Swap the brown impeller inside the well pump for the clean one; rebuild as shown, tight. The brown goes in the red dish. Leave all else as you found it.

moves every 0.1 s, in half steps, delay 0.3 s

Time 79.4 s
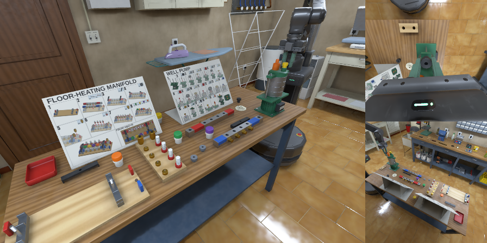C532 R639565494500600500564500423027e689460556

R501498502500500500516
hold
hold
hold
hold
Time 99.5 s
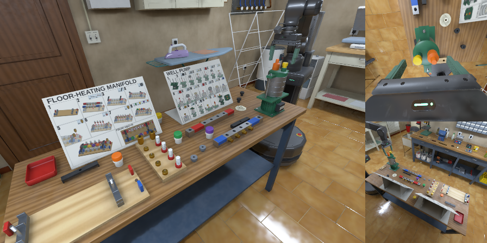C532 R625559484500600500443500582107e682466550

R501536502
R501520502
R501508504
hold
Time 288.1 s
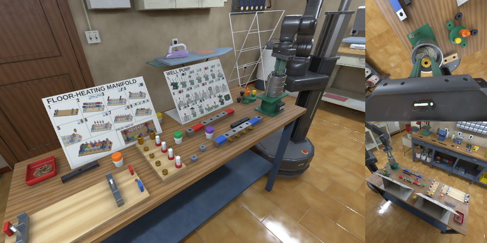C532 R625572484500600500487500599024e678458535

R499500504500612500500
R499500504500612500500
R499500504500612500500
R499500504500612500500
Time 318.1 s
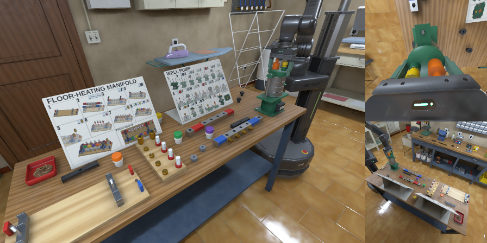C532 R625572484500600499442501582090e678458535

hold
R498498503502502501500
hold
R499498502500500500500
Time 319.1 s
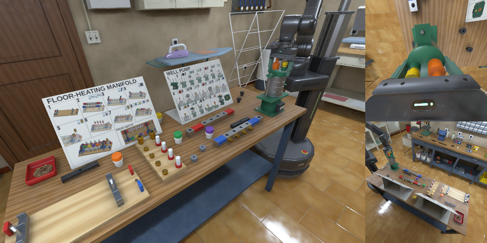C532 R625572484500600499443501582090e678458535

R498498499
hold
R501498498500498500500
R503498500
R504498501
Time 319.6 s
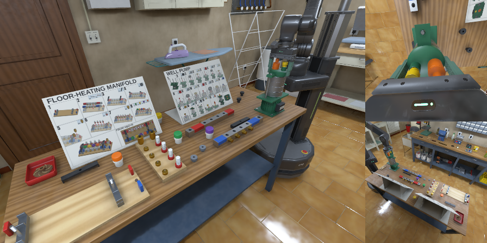C532 R625572484500600500443500582090e678458535

R505498504
hold
R504498505
R502498507502502501500
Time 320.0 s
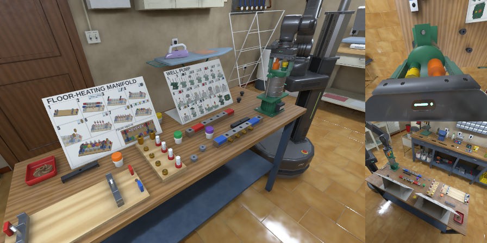C532 R625572484500600499442500582090e678458535

R501498508502504501500
R500498507
R498498506
R496498505502502501500
R496498502
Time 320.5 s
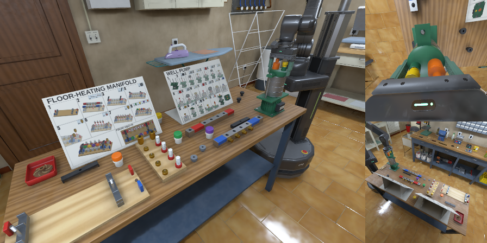C532 R625572484500600499444501583090e679458536

R496498502502502501500
R499498502502500501500
hold
R503492502
hold
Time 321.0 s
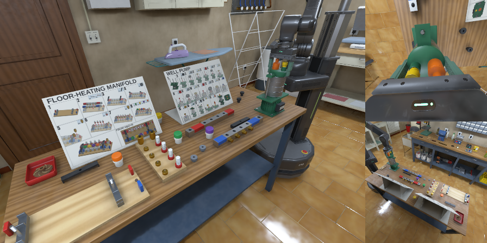C532 R625573484500600500443500582090e678458535

hold
R500494503
hold
R500496503
R500498503
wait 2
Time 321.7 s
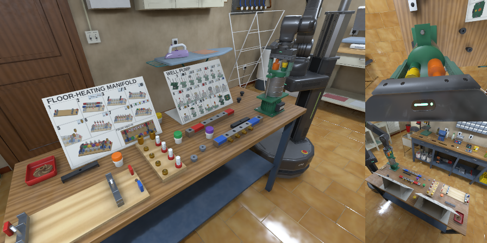C532 R625573484500600500443500582090e678458535

R503500502500500500517
hold
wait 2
R500494503
R500470503
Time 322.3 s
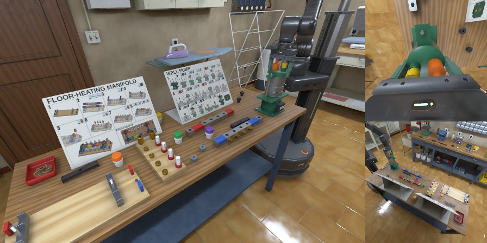C532 R625573484500600500443500582098e678458535

R500446503
R500430503
R500424503
R500422503
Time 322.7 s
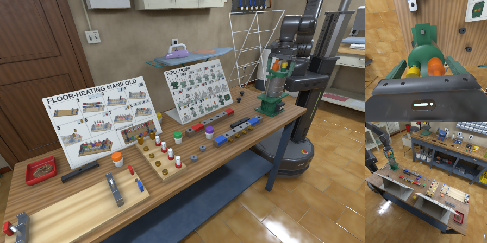C532 R625571484500600500443500582107e679458536

R500426507500498500460
R493434522500492500460
R484448541500484500460
R473470565500480500460
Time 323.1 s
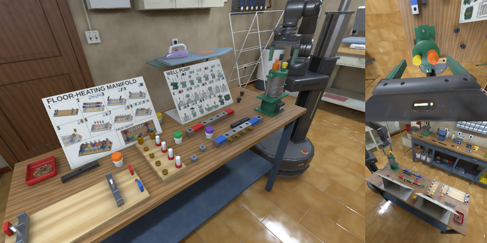C532 R625555484500600500443500582107e683454542

R467492583500480500466
R468528586500482500500
R469558577500482500500
R472580567500480500500
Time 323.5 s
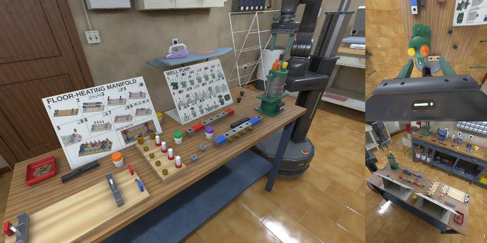C532 R621544492500600500435500576067e686452550

R475588559502480501500
R479590554502480501500
R480590553502480501500
R479592554500482500500
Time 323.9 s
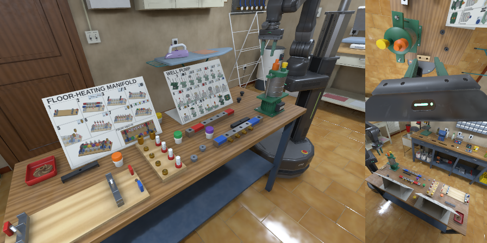C532 R615555509500600499425501566043e683452553

R479592554499482502500
R480592553499480502500
R480590553502480501500
R479590554502480501500
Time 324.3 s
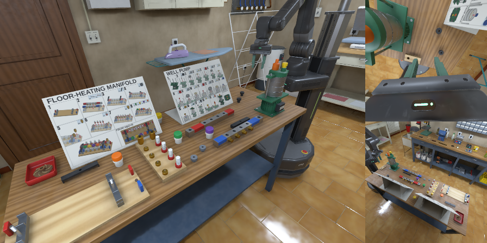C532 R610575520501600500416501554043e673455549

R480590553500480500500
R483584550499482502500
R484576545500482503500
R488558536502480501500
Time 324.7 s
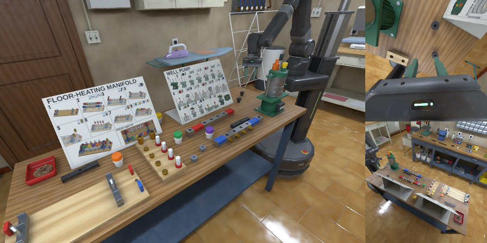C532 R605596532500600500409500541043e658462545

R492538524500482500500
R497518510499488502500
hold
hold
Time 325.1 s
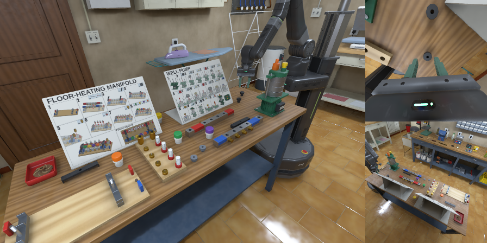C532 R601612541500600500404500527043e643471544

R502498501
hold
hold
hold
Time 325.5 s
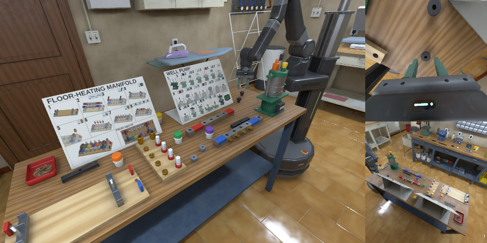C532 R601615543500600500402500522043e641473544

hold
hold
hold
R503500500
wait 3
R503518500
R504538498
R503540500
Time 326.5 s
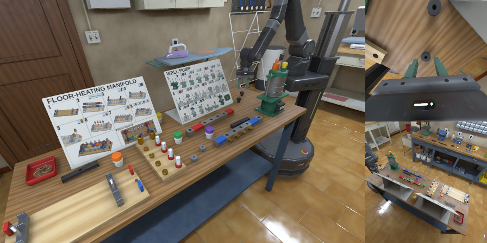C532 R601615542500600500402500522043e641473544

R502530501
R502518501
R502508501
hold
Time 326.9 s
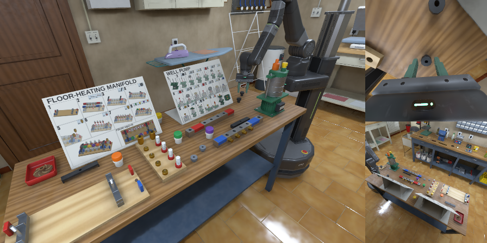C532 R601622542500600500402500522043e637477541

hold
R502498501500500500460
R502498501500500500460
R500498500500500500460
R500500500500500500470
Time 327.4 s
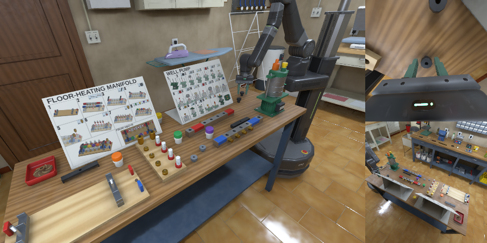C532 R601624542500600500402500522043e635479540

R503496500
R505472496
R510444490
R526428472500490500500
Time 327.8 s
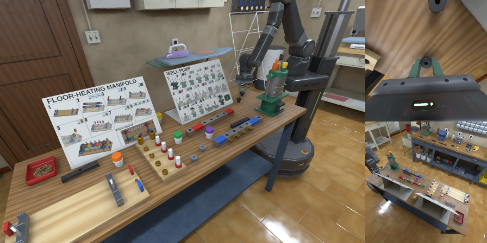C532 R601624542500600500402500522028e635479540

R539424454500480500500
R545422444500476500500
R546420442500476500500
R549420442501476498500
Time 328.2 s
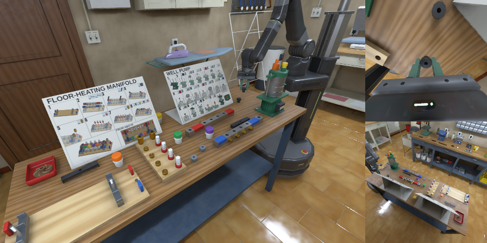C532 R602616540500600500402500521028e644472542

R549420442498474499500
R548420443498474499500
R548420443498476499500
R547420440500476500500
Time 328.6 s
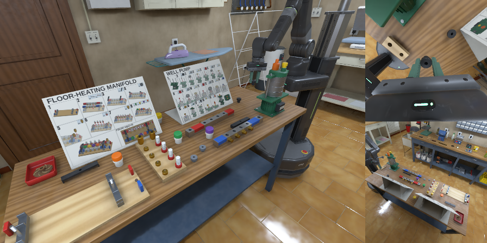C532 R612599528499600500400499503028e662461542

R547420440500476500500
R546420442500476497500
R545422444500474497500
R544426445498474499500
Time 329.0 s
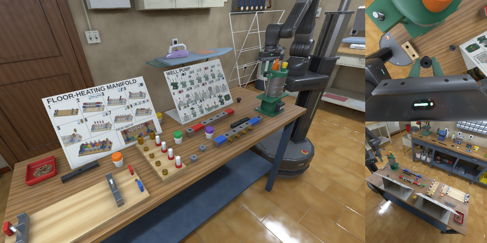C532 R624579514499600500402499482028e679454547

R541434448500476500500
R534462458500476500500
R524494468498478499500
R513520482498486499500
